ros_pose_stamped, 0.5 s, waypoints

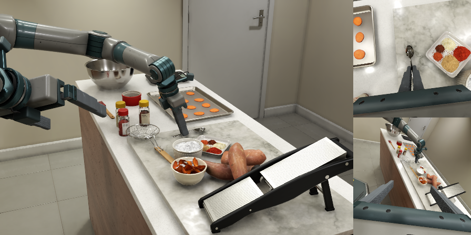R 677 -55 1234, 2 81 -58, 94 18 30, 128. L 690 542 950, 22 23 -95, 73 -68 0, 6. Camera 1184 -676 1558, -36 85 -39, 92 40 0
right_pose: {position: {x: 0.6769, y: -0.0553, z: 1.2343}, orientation: {x: -0.512, y: -0.726, z: -0.383, w: 0.253}}
right_gripper: {position: 0.1280}
left_pose: {position: {x: 0.6902, y: 0.5423, z: 0.9502}, orientation: {x: -0.905, y: -0.393, z: -0.150, w: 0.064}}
left_gripper: {position: 0.0062}

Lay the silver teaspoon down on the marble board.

right_pose: {position: {x: 0.6772, y: -0.0552, z: 1.2342}, orientation: {x: -0.512, y: -0.726, z: -0.383, w: 0.253}}
left_pose: {position: {x: 0.6906, y: 0.5419, z: 0.9491}, orientation: {x: -0.905, y: -0.393, z: -0.151, w: 0.064}}
left_gripper: {position: 0.0262}
